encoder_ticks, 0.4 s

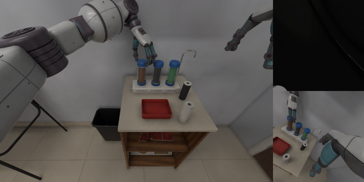R joints 45 108 17 126 95 -71 42, 575 -388 335, 0 0 -100, 100 0 0, 119, tips 21 -14 152, 30 130 154, 6 130 155. L joints 130 10 -81 51 125 -100 -88, 826 -75 207, 1 -2 -100, 72 69 -1, 66, tips 21 -15 153, 30 -101 155, 5 -101 154. Torso joints 285. Base. Camera 261 -6 463, 76 -5 -65, -6 -100 0
2558,3275,2236,3487,3134,1243,2530,119,21,-14,152,30,130,154,6,130,155,3527,2157,1129,2630,3471,910,1047,66,21,-15,153,30,-101,155,5,-101,154,285,0,0,2048

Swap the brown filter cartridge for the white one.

2560,3272,2235,3487,3134,1242,2529,119,21,-14,152,30,130,154,6,130,155,3524,2113,1124,2567,3457,831,944,66,21,-15,153,30,-101,155,5,-102,154,285,0,0,2048
